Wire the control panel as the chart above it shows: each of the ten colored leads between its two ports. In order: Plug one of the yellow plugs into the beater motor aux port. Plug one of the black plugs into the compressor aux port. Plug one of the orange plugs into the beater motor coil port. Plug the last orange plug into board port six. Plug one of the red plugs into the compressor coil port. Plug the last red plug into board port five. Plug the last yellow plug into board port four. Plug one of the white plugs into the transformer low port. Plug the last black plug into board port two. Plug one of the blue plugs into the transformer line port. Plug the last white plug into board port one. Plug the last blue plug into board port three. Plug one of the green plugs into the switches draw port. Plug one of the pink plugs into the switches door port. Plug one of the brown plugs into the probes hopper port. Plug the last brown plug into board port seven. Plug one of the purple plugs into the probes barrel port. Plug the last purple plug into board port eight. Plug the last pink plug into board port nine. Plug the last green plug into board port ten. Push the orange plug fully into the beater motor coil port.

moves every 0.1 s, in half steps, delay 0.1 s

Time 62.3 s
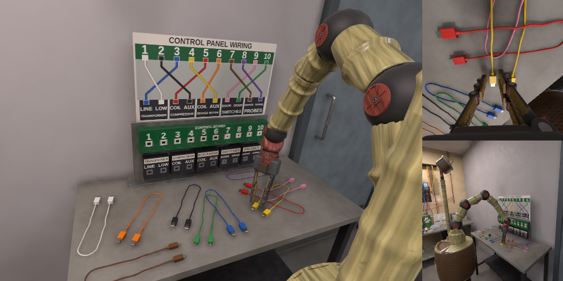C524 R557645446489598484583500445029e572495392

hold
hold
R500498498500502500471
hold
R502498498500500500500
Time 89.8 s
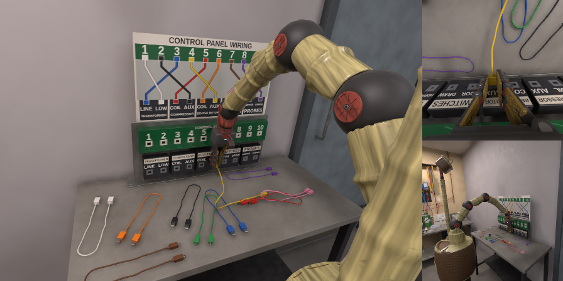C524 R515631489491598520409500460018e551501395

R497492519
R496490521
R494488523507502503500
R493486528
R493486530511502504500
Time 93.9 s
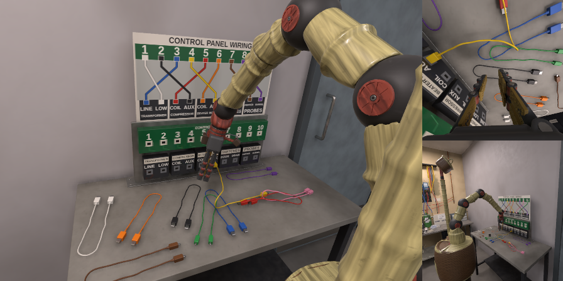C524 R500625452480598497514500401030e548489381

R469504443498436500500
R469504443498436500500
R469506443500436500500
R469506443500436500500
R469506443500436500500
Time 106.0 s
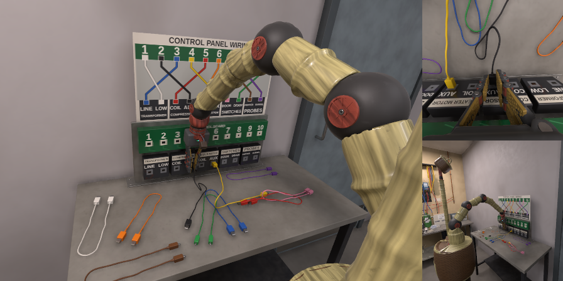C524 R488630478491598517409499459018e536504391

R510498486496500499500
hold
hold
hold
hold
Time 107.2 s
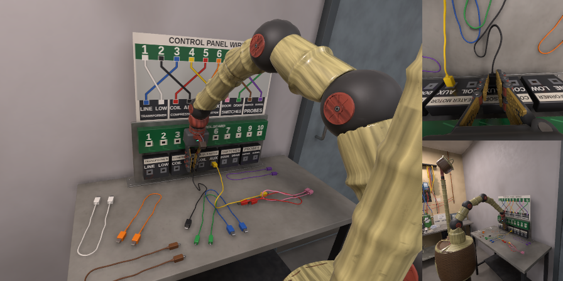C524 R488630478491598517409499458018e537502390

R499496506
R498494511
R494494513502498502500
R502498500500500500500
R502498500502500502500
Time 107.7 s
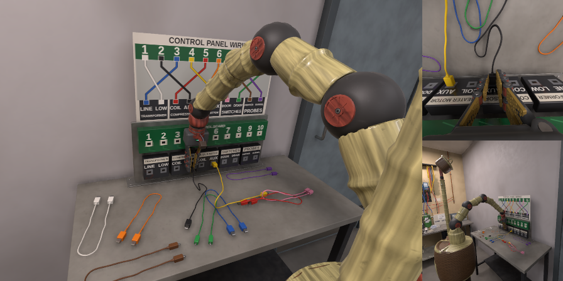C524 R488630478492598517409499458018e537504391

hold
hold
hold
hold
R500496502502500500500
hold
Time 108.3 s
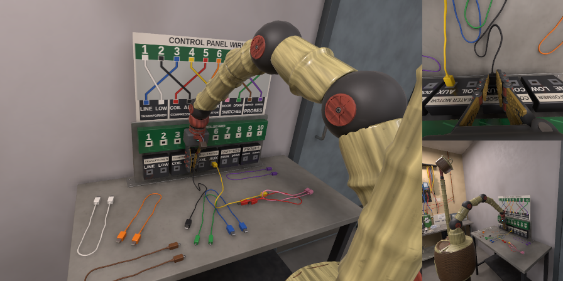C524 R488630478491598517409499458018e537503390

hold
R502496500502500502510
R504498499502500502506
R504498497500500500500
R504500497500500498500
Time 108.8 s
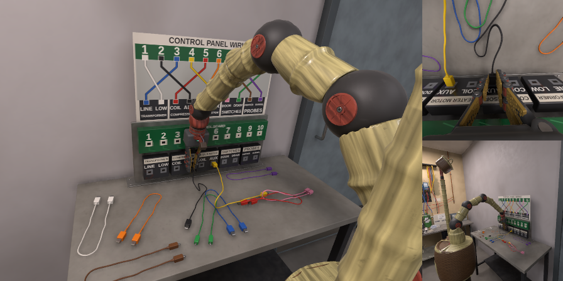C524 R488630478491598519409499458018e537502390

R503504495501502496500
R503506493
R503502493502502498500
R505500495
hold
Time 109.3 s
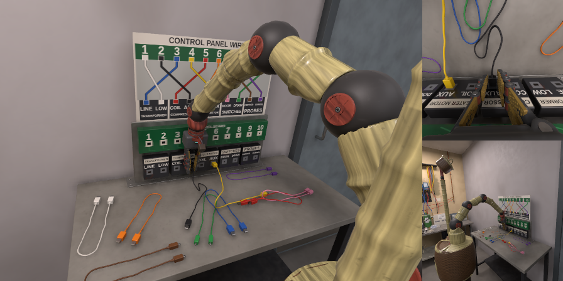C524 R488632478494598519409502459024e536503389

hold
R502496500500500500476
hold
hold
hold
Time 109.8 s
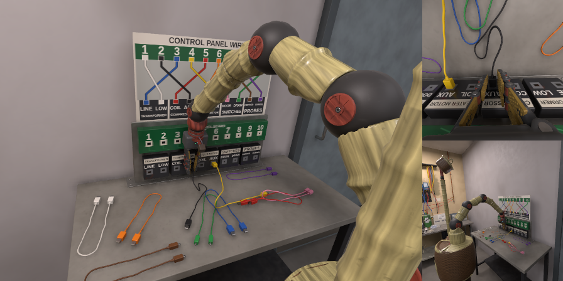C524 R488632477494598519409502459020e536503389

hold
hold
hold
hold
hold
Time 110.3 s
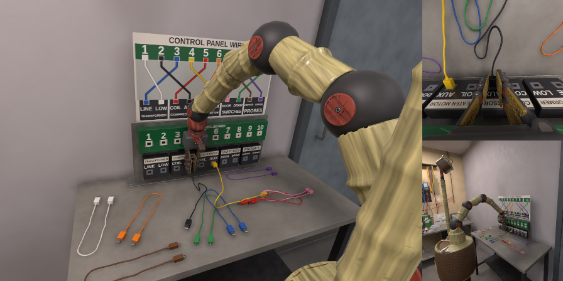C524 R488632477494598519409502459018e536503389

hold
R502496500
R501496504499500504500
R499494508
R498494511501500504500
R495492515503500504500
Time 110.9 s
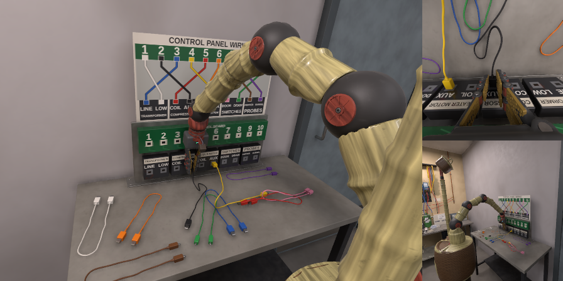C524 R488632477492598518409500459018e536504390

R493492518
R490490522505500503500
R489488526
R487488529507500505500
R487486529
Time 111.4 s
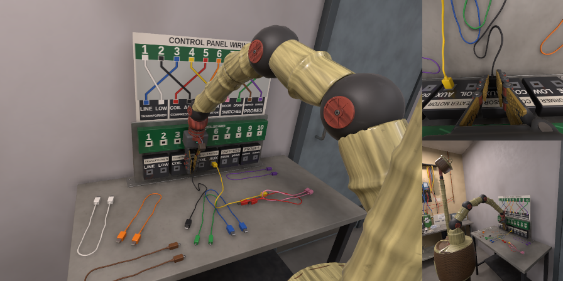C524 R488633478492598517409500459018e536505391

R486484533509500504500
R482482538511500504500
R500498502500500500500
hold
hold
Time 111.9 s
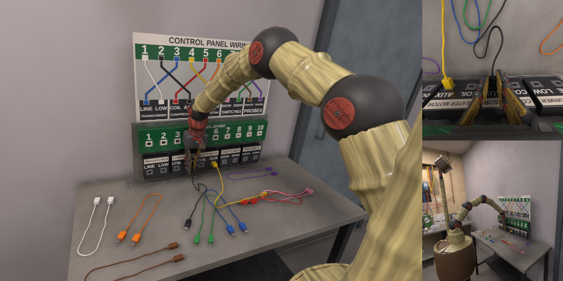C524 R488633478493598516409500459018e536505392

R500498502
hold
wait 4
R502498500500500500510
R504494497500500500511
R505484493
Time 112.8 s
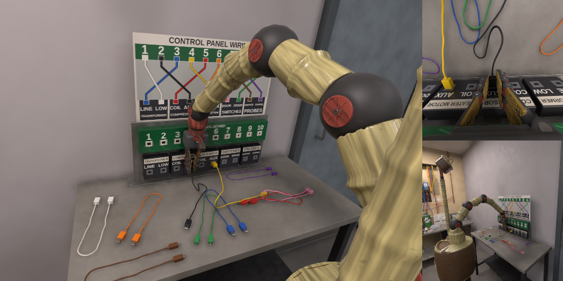C524 R488633478492598516409500459018e536505391

R507472484500498502500
R509454470502484502500
R507442458502468500500
R498446445500452500500
R489458437500442498500
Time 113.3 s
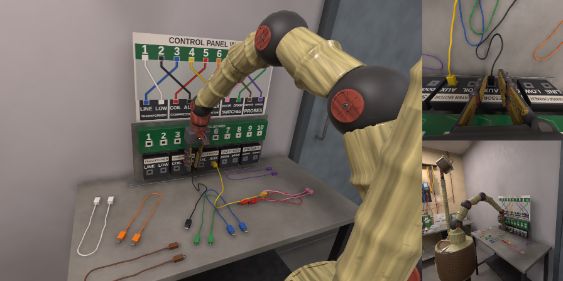C524 R489625473490598517414500449029e539497386

R481474430500436498500
R475484427500434500500
R472494426498436500500
R471498428498436500500
R469502428498434500500
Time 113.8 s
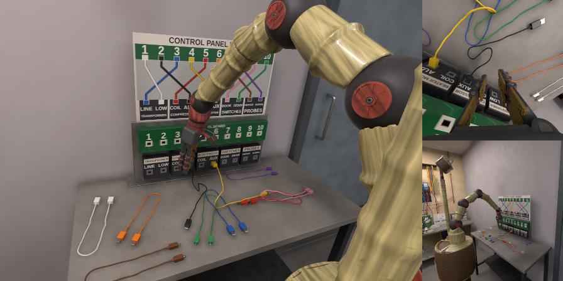C524 R483619454483598509458501409029e540488375

R467506429500434500500
R467510429500436500500
R467510431498436500500
R467510431498436500500
R467512431498436502500
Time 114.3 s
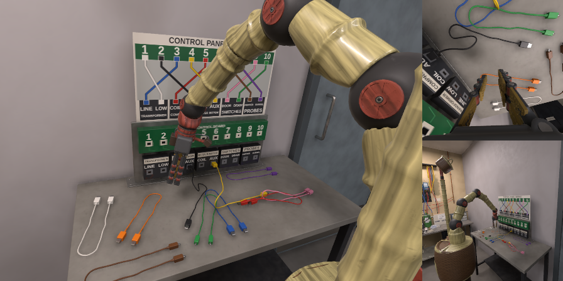C524 R474622436481598497516500401029e536488371

R467510429500436502500
R467510431500434500500
R467510431498434500500
R467512431498436500500
R467512431498436502500
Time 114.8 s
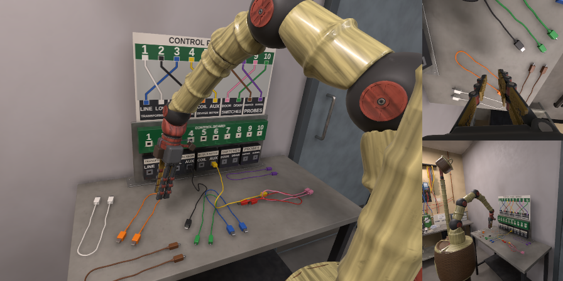C524 R465626418485598487568500426029e529490367

R469514430498436500500
R469516430498436500500
R470520434500438500500
R473522442500450502500
R479524453498466500500
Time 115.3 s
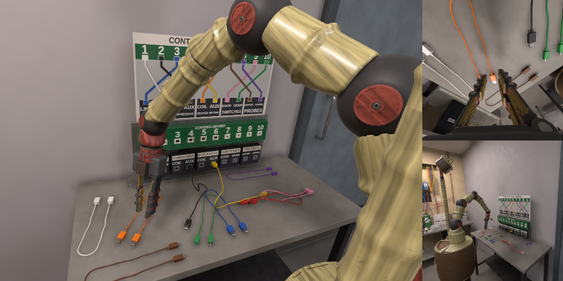C524 R456631401495598481597500474029e520494362

R489522472498482500500
R496520487
R499510496
hold
R502498498
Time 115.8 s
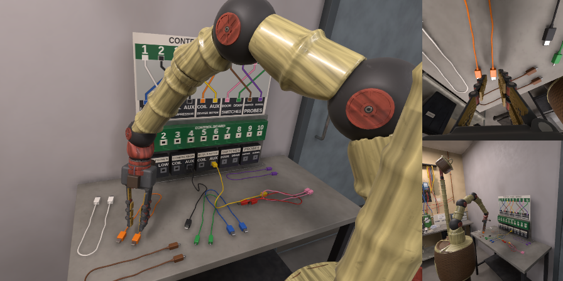C524 R453636396497598479599500486029e516497362

hold
hold
hold
R504498499
R504502499
R504512499500498500500
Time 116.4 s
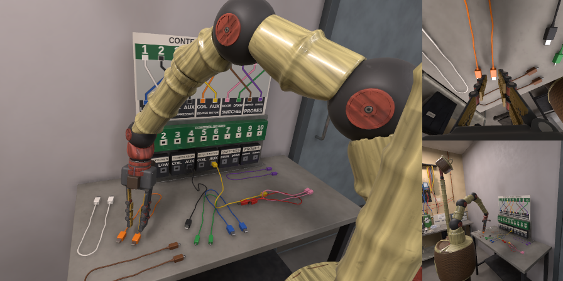C524 R453637396497598479599500485029e516497362

R504518499
R506526497
R504526497
R506524497
R504518499500498502500
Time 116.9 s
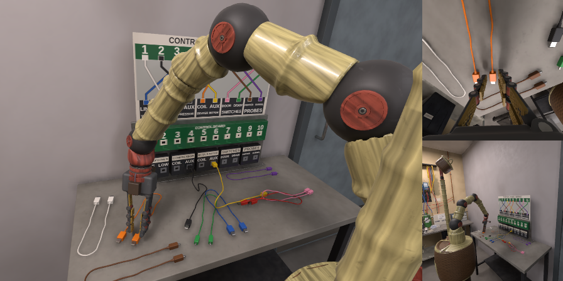C524 R454642396497598479599500486029e515500364

R504510499
R502504500
hold
hold
R502496498500500500471
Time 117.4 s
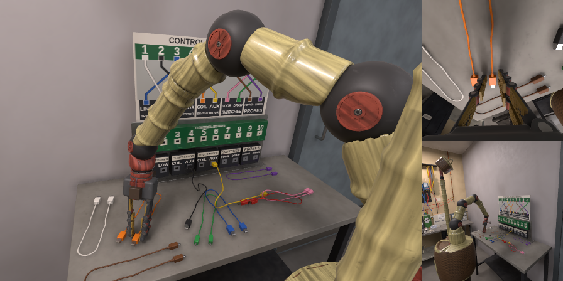C524 R454646396497598479599500487029e514502365

hold
hold
hold
hold
hold
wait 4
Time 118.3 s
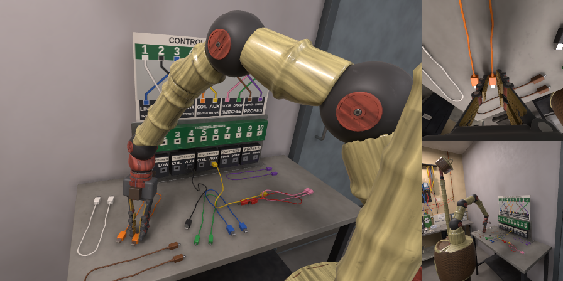C524 R454646396497598479599500487019e514502365

hold
hold
hold
hold
R504482497
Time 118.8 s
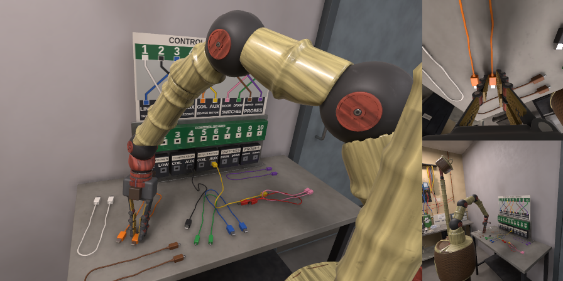C524 R454646396497598479599500487018e514502365

R509466494
R528448475
R554444452500504500500
R579448445500522500500
R595458452500542498500
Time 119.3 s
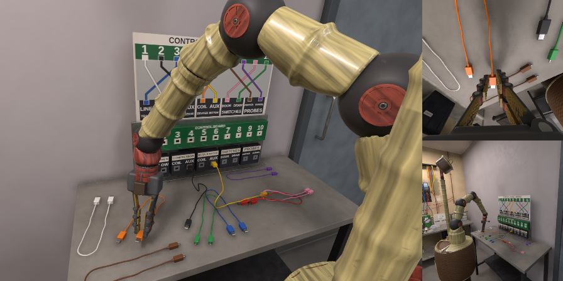C524 R463635388495598480598501481018e523490357

R601468473498556498500
R601472494498560498500
R601474508498564498500
R599472519500564498500
R593474532500564498500
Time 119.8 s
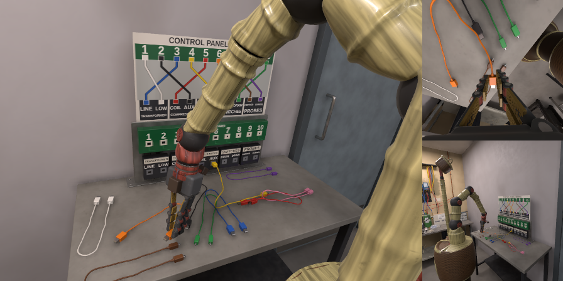C524 R489628387485598485574501433018e543477351

R586478549500564498500
R571486568500564498500
R556492585500564498500
R538496597502564498500
R523498602502564498500
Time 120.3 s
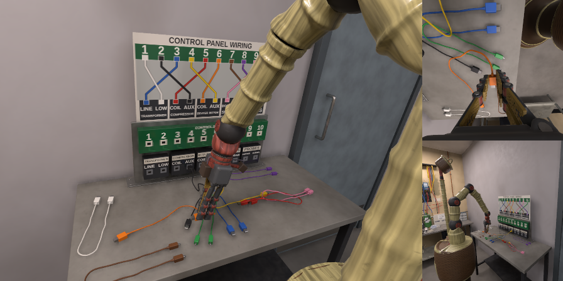C524 R505625405479598494526500404018e553474355

R511502604502564498500
R505504605502566498500
R501504606502566500500
R499504604502564500500
R499506606502564500500
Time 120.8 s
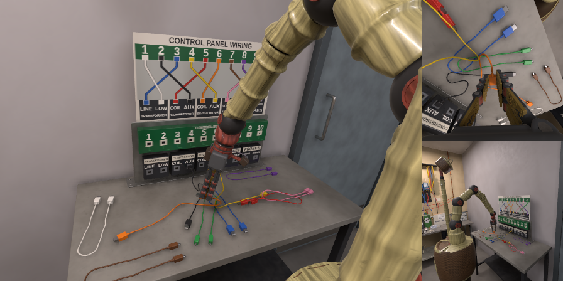C524 R506627432481598505469499405018e552479367

R497506606502564500500
R497506604502566502500
R497504604502566502500
R499504604502564500500
R498504602502560500500
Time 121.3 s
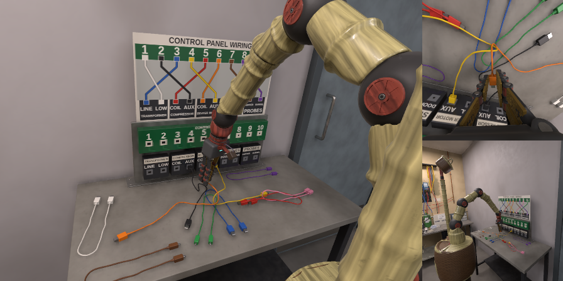C524 R505629456486598514426499433018e548486377

R500504589504548499500
R500504569502530500500
R499500551502516500500
R500498535502508500500
R502496522
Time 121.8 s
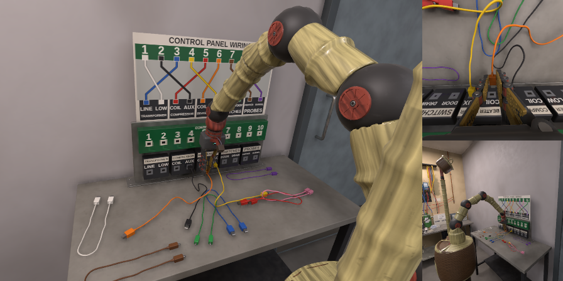C524 R504630476492598517409500459018e545496388

R502498512
R503498506
R502498502
hold
hold
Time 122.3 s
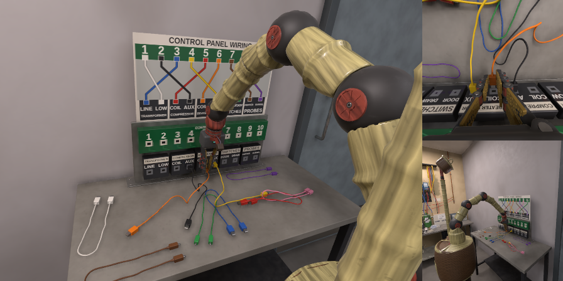C524 R504631478492598518409500460018e545498389

hold
hold
hold
hold
hold
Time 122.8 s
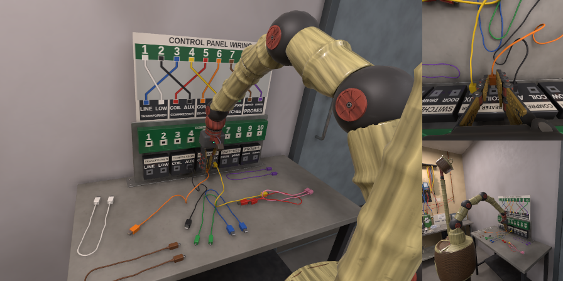C524 R504631478492598518409500459018e545498389

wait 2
R502496500
R500496502500500502500
R499496504
R499496506
R499496504
R499496504
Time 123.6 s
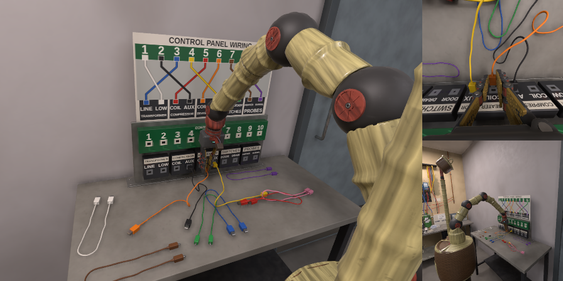C524 R504631479492598518409500459018e545498390

hold
hold
hold
hold
R502496500500502500500
R500496502498502500500
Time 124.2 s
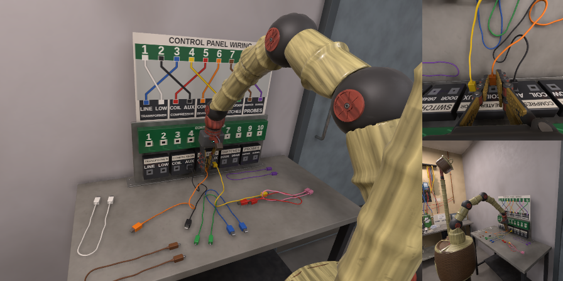C524 R503631479492598518409500460018e545499390

R499494504
R499496506
R499496508
R498496511
R498494511
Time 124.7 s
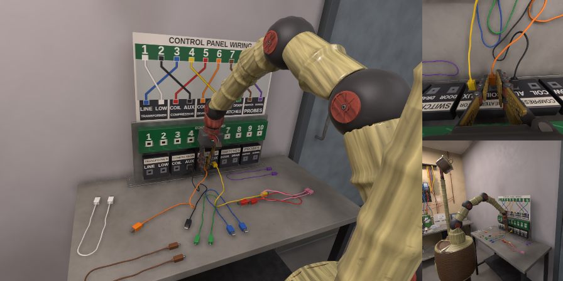C524 R503631481492598517408499460018e544500392

R498496511
R496496513
R496496513
R497494515504500501500
R495492517
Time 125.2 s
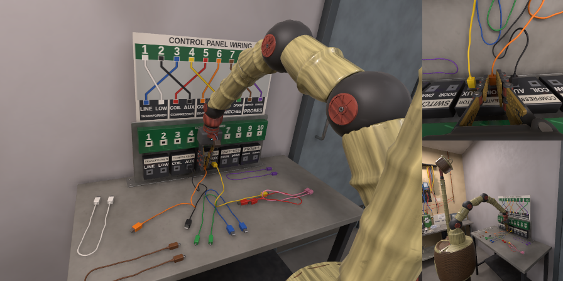C524 R502630483492598516408499460018e543502393

R493492520
R492490524507500503500
R494488521
R492486524509502503500
R491484528509502504500
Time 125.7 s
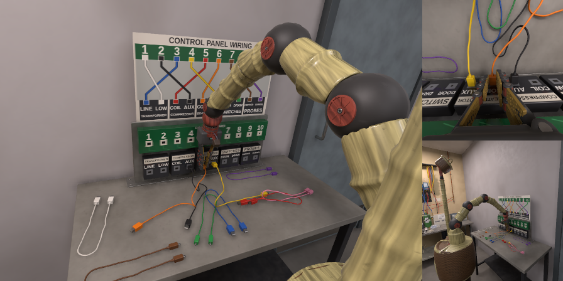C524 R501630484492598516408499460018e543503394

R490484532
R502498500500500500500
hold
hold
hold
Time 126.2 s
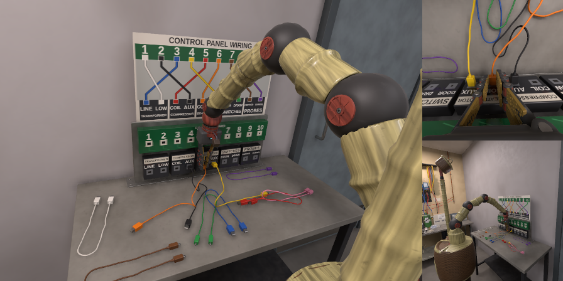C524 R501630484493599515408499460018e543503394

hold
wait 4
R502498500500500500510
R504496497500500500511
R506488491
R508476478500498500500
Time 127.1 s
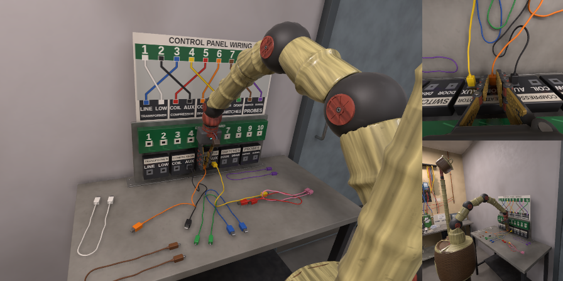C524 R501630484493598516408500460018e543503394

R504462455500486500500
R497450427500470500500
R480454404498452498500
R463468411498440498500
R451498421495434497500
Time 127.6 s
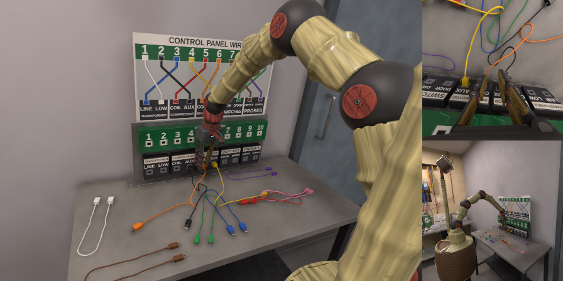C524 R498622467489598514425500434029e544491383

R446508428495434495500
R446508426495434495500
R445504423498436498500
R447504420498436498500
R447506420498436498500
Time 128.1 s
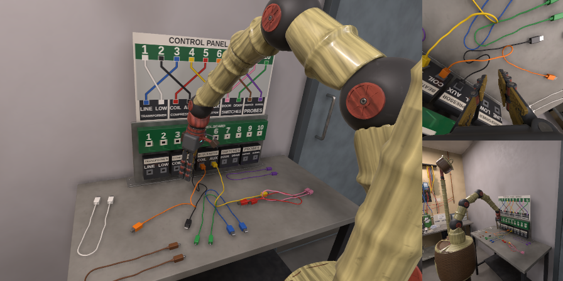C524 R483625448487599504473501404029e538489377

R444508425500434498500
R444508427499434496500
R444508427499436496500
R446508426500436498500
R448508426500436498500
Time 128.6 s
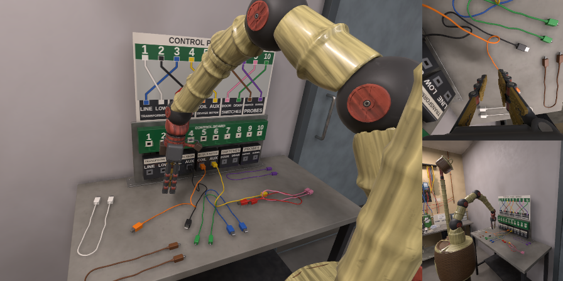C524 R468628429490600497531500405029e529490371

R446508426500436498500
R446512426502436498500
R449518430502440500500
R456520439500452500500
R467522451500466500500
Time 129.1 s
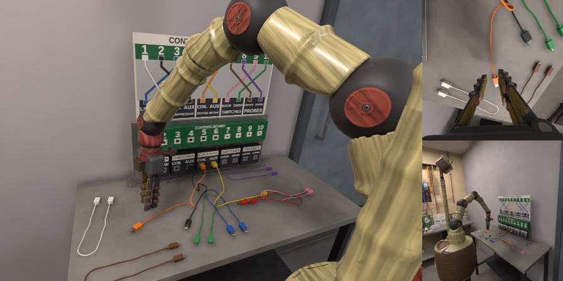C524 R456631413495600495573500432029e521492365

R480522469500482500500
R491520485
R499510496500498502500
R502504498
hold
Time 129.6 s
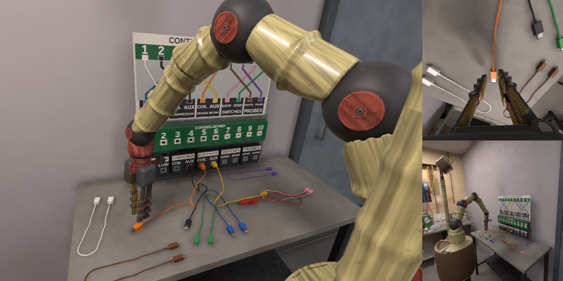C524 R452637407495600494581500442029e516496363

hold
hold
R502498500
R504504499
R506512497502500498500
R506518497
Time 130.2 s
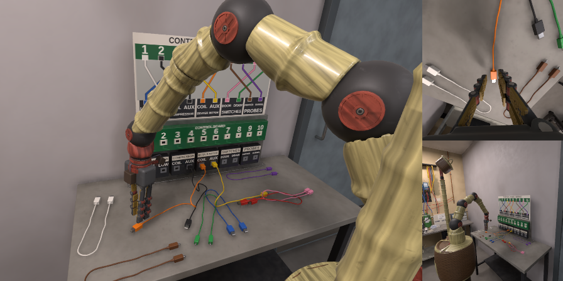C524 R452638407496600494581500441029e515497364

R504524497502502498500
R504526499502502500500
R504524497
R504518497
R504512497
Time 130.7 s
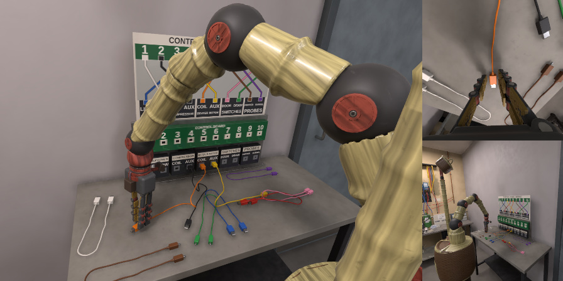C524 R452645407497600495581500441029e513501365

R502506500
R502500500
hold
R504496497500500500471
hold
hold
